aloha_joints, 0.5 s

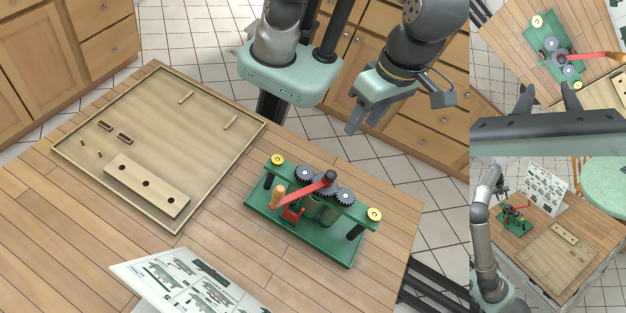R joints -41 22 0 80 0 78 -18, 442 357 303, 1 0 -100, 87 -50 0, 45. Torso joints 536. Base. Camera 924 331 718, -54 -25 -81, -54 84 10
[-0.722, 0.381, 0.006, 1.400, -0.003, 1.354, -0.321, 0.41, 0.536, 0.000, 0.000, 0.000]

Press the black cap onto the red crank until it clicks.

[-0.724, 0.378, 0.007, 1.401, -0.002, 1.362, -0.317, 0.41, 0.536, 0.000, 0.000, 0.000]
